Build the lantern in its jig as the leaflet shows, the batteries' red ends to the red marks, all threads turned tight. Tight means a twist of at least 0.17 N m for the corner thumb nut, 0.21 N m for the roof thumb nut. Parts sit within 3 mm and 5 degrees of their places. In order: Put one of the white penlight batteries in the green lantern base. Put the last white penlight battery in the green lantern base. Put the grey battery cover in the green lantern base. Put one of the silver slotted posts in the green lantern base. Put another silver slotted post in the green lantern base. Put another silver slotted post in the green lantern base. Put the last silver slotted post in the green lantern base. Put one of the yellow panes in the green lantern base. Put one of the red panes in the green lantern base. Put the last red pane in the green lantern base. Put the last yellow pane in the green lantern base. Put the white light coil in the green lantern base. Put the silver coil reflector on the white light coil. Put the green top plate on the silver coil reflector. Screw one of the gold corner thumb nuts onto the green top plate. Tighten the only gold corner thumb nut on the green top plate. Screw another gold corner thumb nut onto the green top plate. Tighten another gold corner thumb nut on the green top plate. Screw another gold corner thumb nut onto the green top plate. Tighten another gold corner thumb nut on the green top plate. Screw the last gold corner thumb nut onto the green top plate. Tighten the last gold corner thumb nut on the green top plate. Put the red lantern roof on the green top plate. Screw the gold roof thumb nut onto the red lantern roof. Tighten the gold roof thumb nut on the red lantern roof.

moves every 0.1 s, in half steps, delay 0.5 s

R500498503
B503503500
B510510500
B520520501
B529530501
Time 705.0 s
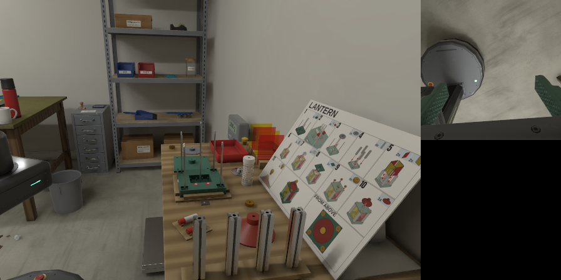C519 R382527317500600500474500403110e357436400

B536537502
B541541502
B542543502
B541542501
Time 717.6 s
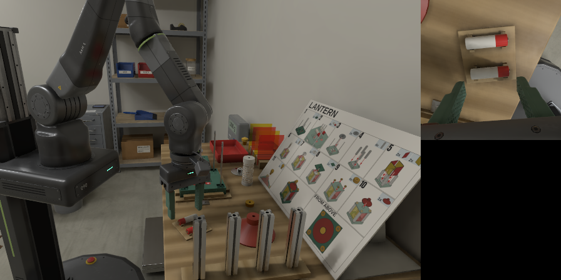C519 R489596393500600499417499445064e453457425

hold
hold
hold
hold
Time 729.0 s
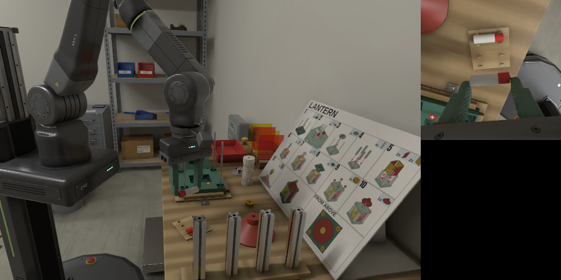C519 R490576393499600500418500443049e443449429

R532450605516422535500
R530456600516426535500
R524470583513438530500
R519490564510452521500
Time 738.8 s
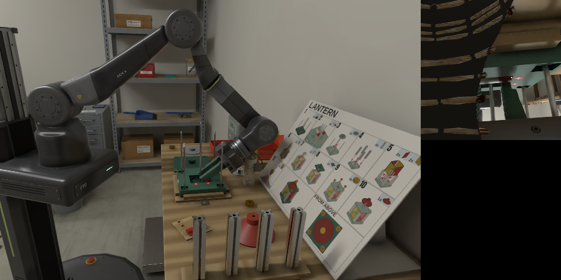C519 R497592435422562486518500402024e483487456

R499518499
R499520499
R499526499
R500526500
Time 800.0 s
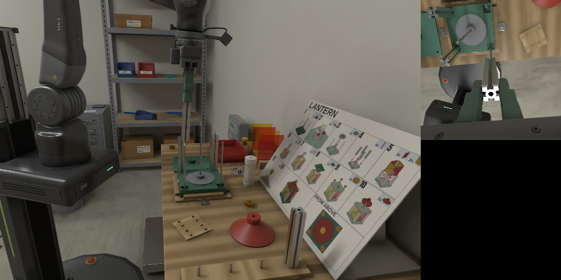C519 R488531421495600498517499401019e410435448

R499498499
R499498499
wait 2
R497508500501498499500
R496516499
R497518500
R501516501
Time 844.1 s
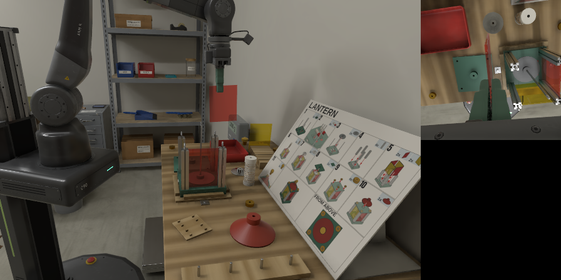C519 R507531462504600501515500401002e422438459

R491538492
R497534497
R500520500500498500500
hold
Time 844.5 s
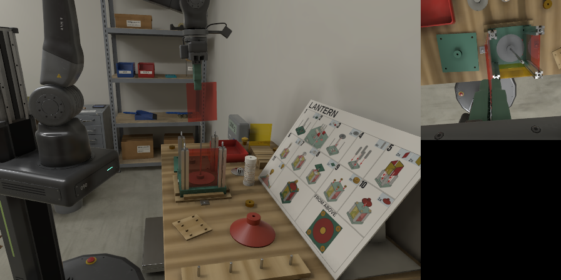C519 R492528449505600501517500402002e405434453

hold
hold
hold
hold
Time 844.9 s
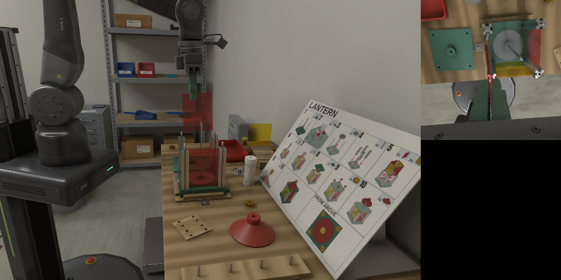C519 R490536447505600501518500402002e406434452

hold
R499500501
hold
R500500500
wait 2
R497508500
R496514499499502499500
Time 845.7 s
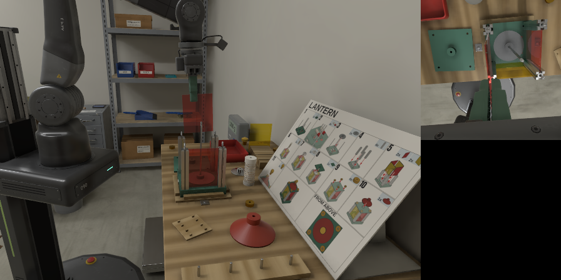C519 R490536448505600501518500402002e406434452

R497514500
R497510500
R496506499
R493502499
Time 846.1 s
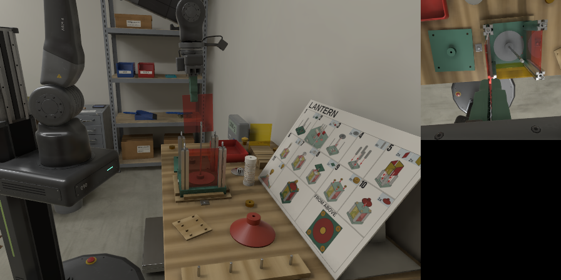C519 R491537448505600501518500402002e406434453

R497502500501500501500
R500504500500500506500
R503506500499500507500
R503506500500500506500
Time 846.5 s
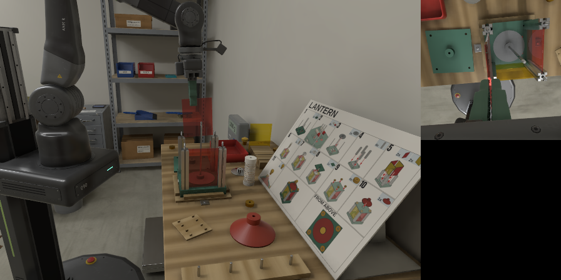C519 R490540448505600500517499402002e407434453

R500504500500500503500
hold
hold
R500514500500500503500
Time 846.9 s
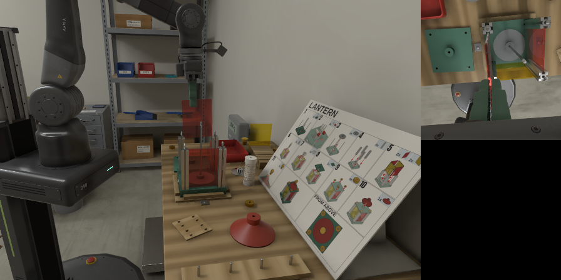C519 R490541448503600500518500402002e409435453

R503532500
R503552500500500503500
R500566500
R500574500
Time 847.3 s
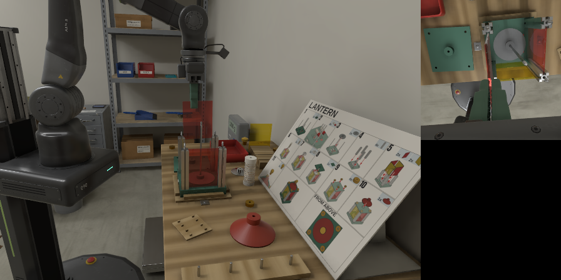C519 R491541448502600500518500402002e410435453

R500574500
R497562500
R497546500
R497530500
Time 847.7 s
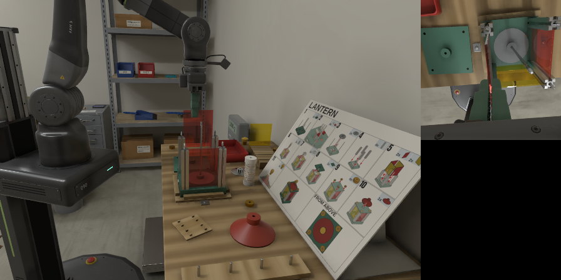C519 R491552448500600500518500402002e418437454

R499518499500500500514
R500508500
R499502499
hold
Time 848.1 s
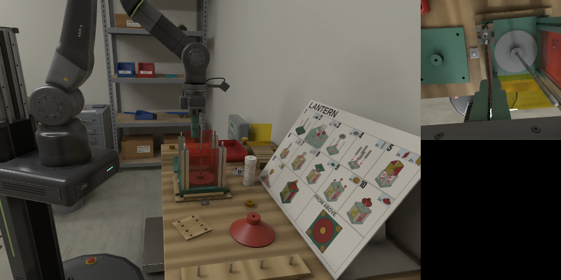C519 R491565448500600500518500402002e427439455

hold
hold
hold
hold
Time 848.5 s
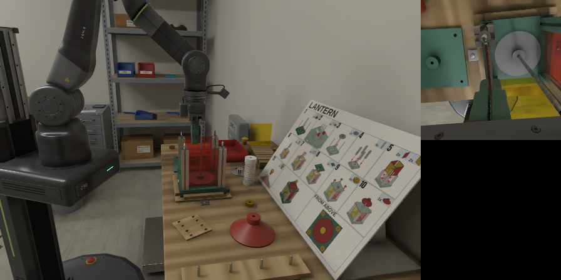C519 R491569448500600500518500402002e431441456

hold
R499472501
R500446503499500499506
R506430508
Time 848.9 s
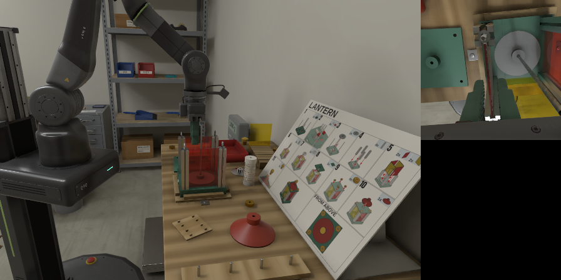C519 R491569448500600500518500402016e430441456

R517430520
R536450538501502501500
R553474558501504501500
R568494573500504500500
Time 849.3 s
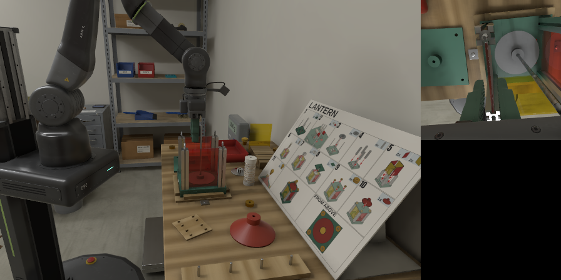C519 R492565448500600500518500402016e429440456

R578502583500504500500
R581506586500504500500
R580506587500504500500
R580506587501504499500
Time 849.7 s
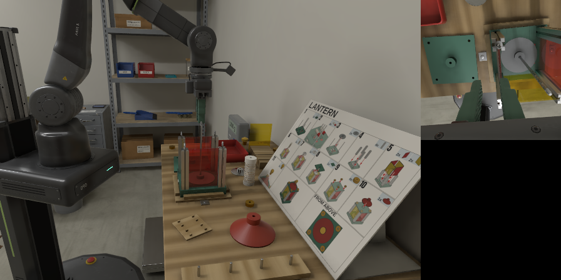C519 R497553454500600500516500401022e422438456

R581506586501504499500
R581506586501504499500
R578506586501504499500
R578504586501504499500
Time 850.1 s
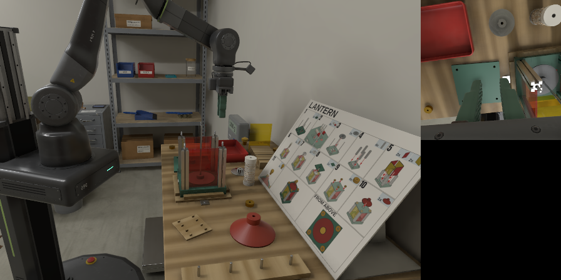C519 R515553473499600499513499401022e435444464

R577504582501504499500
R567504572501504499500
R554506559501504499500
R536518541
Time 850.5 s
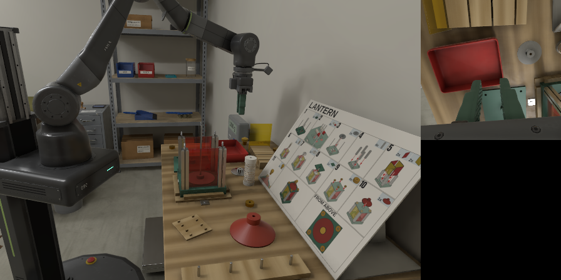C519 R533555492500600499510500401022e449454475

R520534523
R507538507
R500532500
R497518497
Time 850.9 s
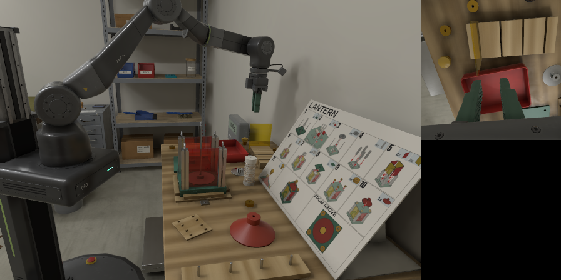C519 R549556510500600500507500400022e462469485

hold
R499498499
hold
hold
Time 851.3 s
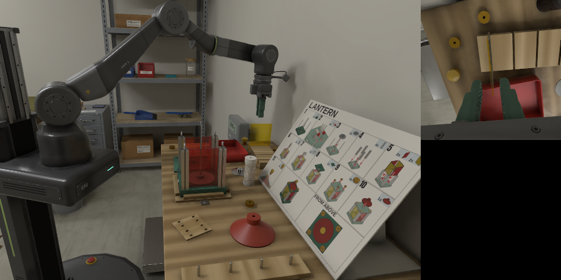C519 R553564514500600500506500400022e468477490

hold
hold
hold
R496496499
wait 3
R497520497
R497540497
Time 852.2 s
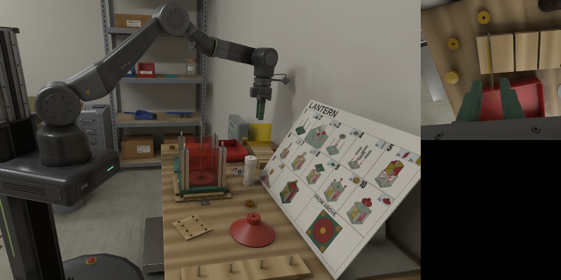C519 R553565514500600500506500400022e468478490

R496544499
R496534499500500500478
R496520499
R499506499
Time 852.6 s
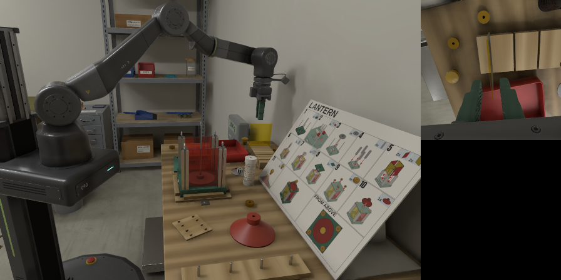C519 R553565514500600500506500400022e468478490

hold
hold
hold
hold
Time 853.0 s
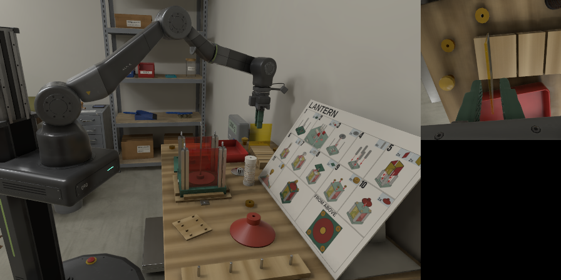C519 R553574514500600500506500400020e470481491

R499470499
R499438499
R496404496500502500500
R491386492500506500500
R484380476500514500500
R473390456500524500500
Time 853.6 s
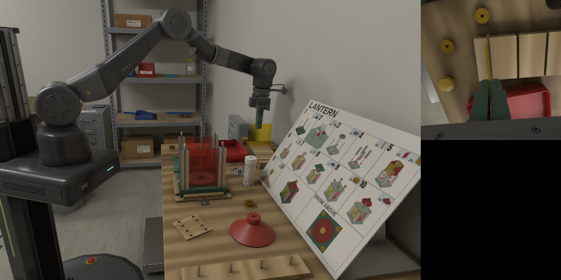C519 R553574514500600500506500400002e470481491

R459410434499536499500
R446432415499548499500
R437454404499556499500
R434472396499558499500
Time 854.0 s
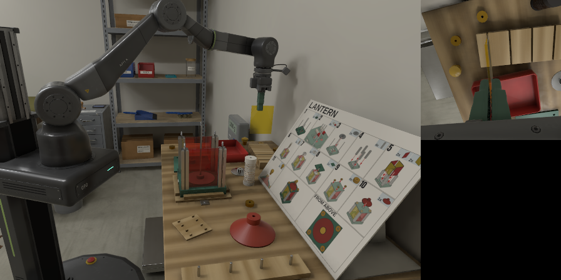C519 R552553513500600500503500400002e466475488

R432480393499560499500
R432482393499562499500
R432484393496562499500
R433486394496560499500
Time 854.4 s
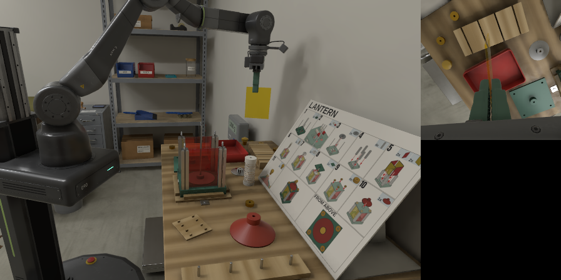C519 R541534495501600499467500406002e451456476

R433484394499560499500
R434484396499560499500
R443486410499552499500
R453492428497540500500
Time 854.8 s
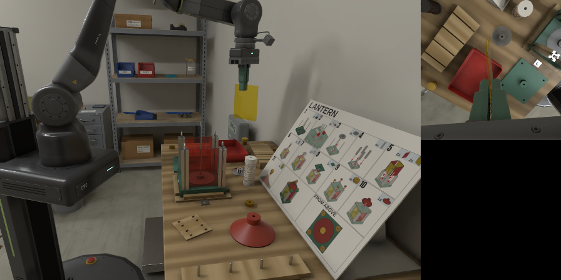C519 R528531474502600498432500427002e441447467

R469512452497528500500
R483530475499516499500
R493538490500506500500
R497536497
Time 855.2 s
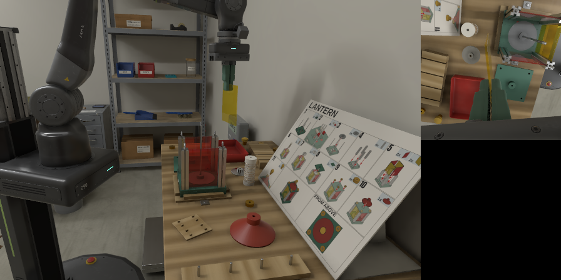C519 R513528449502600496405500469002e425439455

R499522499
hold
hold
hold
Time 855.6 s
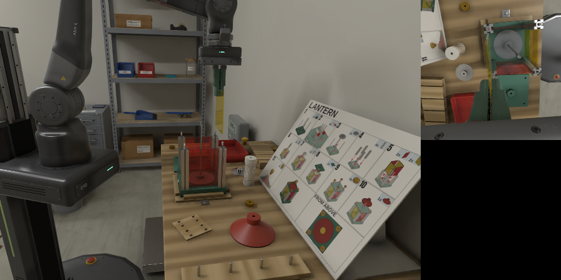C519 R508532442501600495402500482002e422438453

hold
hold
hold
R499500501
hold
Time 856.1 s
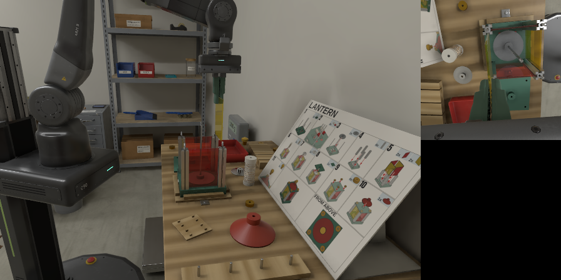C519 R509536442501600495402500482002e424439453

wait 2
R497506500
R500512500
R500512500
R499510499
R497506503
R497502506
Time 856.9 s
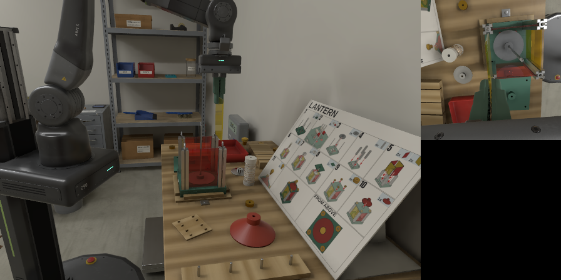C519 R509537442501600495402500482002e425439453

R497502503501500501500
R497504497504500501500
R499504496507500501500
R499504496506500500500
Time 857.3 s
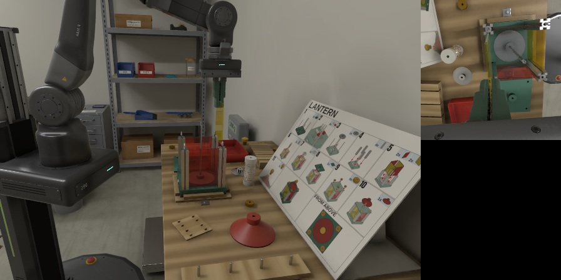C519 R509539442501600495402500482002e426439454

hold
hold
hold
R497514497503500500500
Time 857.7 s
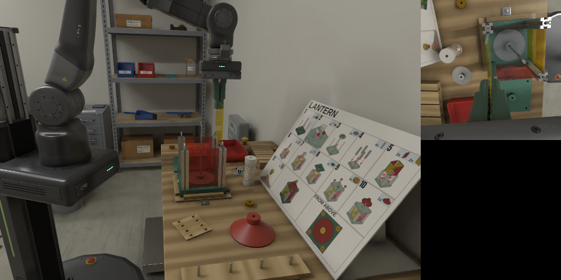C519 R509540442500600497402500482002e427439454

R499532496504500501500
R499552496
R499566499
R499572499
R499572499
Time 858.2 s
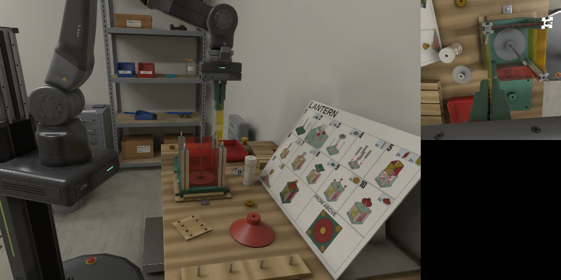C519 R509541442500600498402500482002e427440453

R497562500
R497546500
R497530500
R499518499500500500514
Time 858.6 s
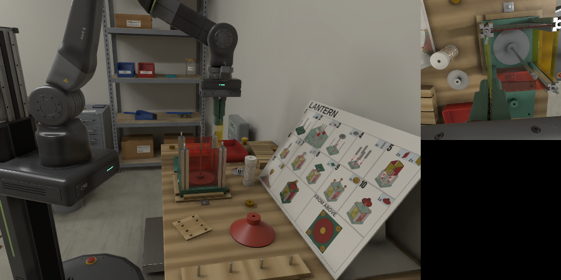C519 R509554441499600500402499482002e433442453

R497508500
R499502501
hold
hold
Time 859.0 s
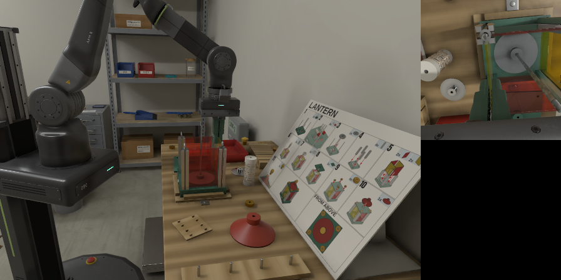C519 R509567441500600500402500482002e442446453

hold
hold
hold
R499472499
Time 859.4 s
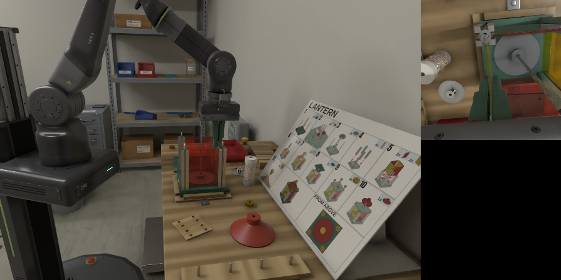C519 R509569441499600500402499482013e443447453

R499444499501500499534
R506436500503500500500
R516448501507500501500
R540480503514500503500
R561510501521500504500
R579532502528500506500
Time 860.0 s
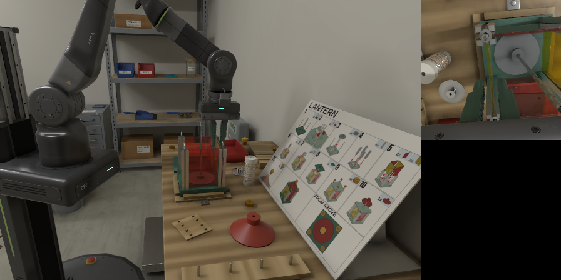C519 R509567441499600500402499482016e441446453

R586542504531500506500
R569544504525500503500
R545540503518500501500
R518536501
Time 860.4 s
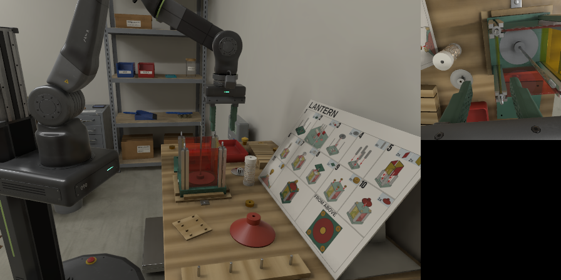C519 R514556441499600506402500482050e440445452

R504534499
R499518501
R497506500
hold
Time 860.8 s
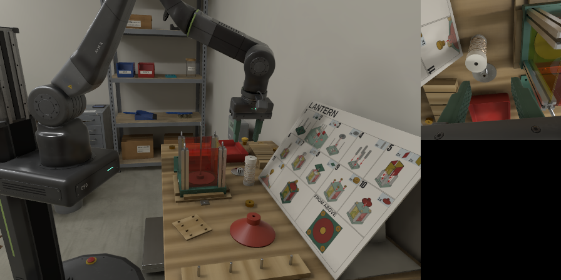C519 R531565442495596526402499482050e458458447

hold
hold
R504520501
R510542501503500500500
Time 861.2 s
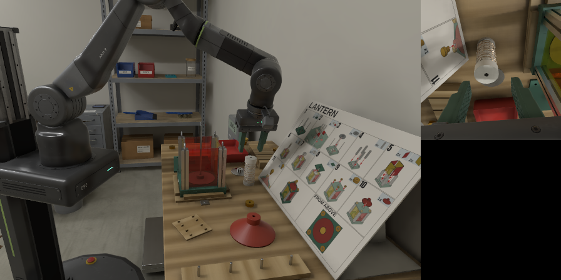C519 R534572442494595530402500482050e463462445

R507546501
R500536500500500500478
R497522500
hold
R499500499
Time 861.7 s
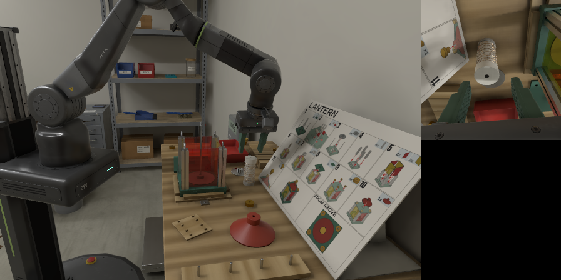C519 R534574442495595530402500482050e464463445

hold
hold
hold
hold
